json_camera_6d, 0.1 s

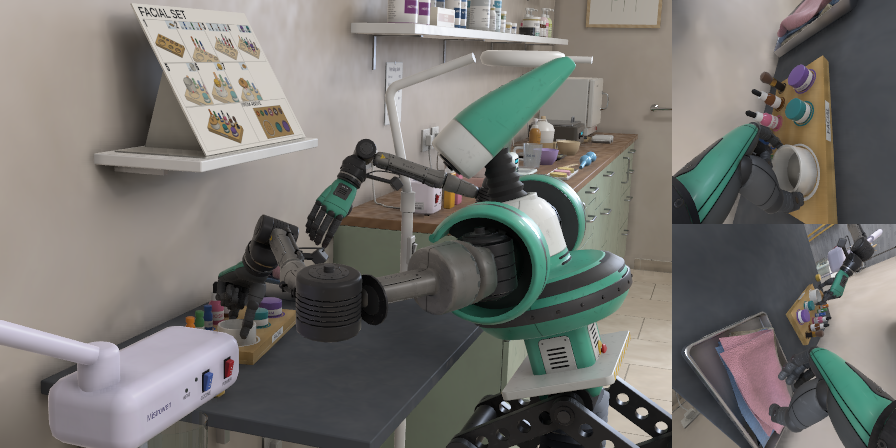R -23 33 2190, -38 82 43, -28 34 -90, 36, tips 15 21 124, 21 72 125, 4 73 125, -12 72 122, -27 75 109. L -183 189 1750, -26 96 7, 38 17 -91, 45, tips 15 -6 125, 15 -86 126, 7 -45 63, -10 -43 56, -22 -42 51. Base. Camera 1343, 2 -98 -18
{"right": {"position": [-0.023, 0.033, 2.190], "rotation": [0.881, 0.463, -0.094, -0.277, 0.345, -0.897], "gripper": 0.036, "thumb": [0.015, 0.021, 0.124], "index": [0.021, 0.072, 0.125], "middle": [0.004, 0.073, 0.125], "ring": [-0.012, 0.072, 0.122], "little": [-0.027, 0.075, 0.109]}, "left": {"position": [-0.183, 0.189, 1.750], "rotation": [0.885, 0.213, 0.413, 0.382, 0.174, -0.908], "gripper": 0.045, "thumb": [0.015, -0.006, 0.125], "index": [0.015, -0.086, 0.126], "middle": [0.007, -0.045, 0.063], "ring": [-0.010, -0.043, 0.056], "little": [-0.022, -0.042, 0.051]}, "base": [0.000, 0.000, 0.000]}

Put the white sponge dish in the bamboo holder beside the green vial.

{"right": {"position": [-0.023, 0.033, 2.190], "rotation": [0.881, 0.463, -0.094, -0.277, 0.345, -0.897], "gripper": 0.037, "thumb": [0.015, 0.020, 0.124], "index": [0.021, 0.072, 0.125], "middle": [0.004, 0.073, 0.125], "ring": [-0.012, 0.073, 0.122], "little": [-0.027, 0.075, 0.109]}, "left": {"position": [-0.182, 0.192, 1.751], "rotation": [0.886, 0.213, 0.413, 0.381, 0.174, -0.908], "gripper": 0.030, "thumb": [0.016, -0.028, 0.123], "index": [0.016, -0.064, 0.124], "middle": [0.007, -0.045, 0.063], "ring": [-0.010, -0.043, 0.056], "little": [-0.022, -0.042, 0.051]}, "base": [0.000, 0.000, 0.000]}
